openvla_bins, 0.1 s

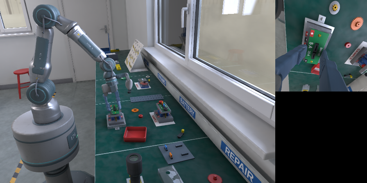R -112 92 1165, 22 96 18, 96 -24 12, 42. Base. Camera 629, -5 -92 -39

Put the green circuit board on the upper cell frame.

128 128 128 128 128 129 147 128 128 128
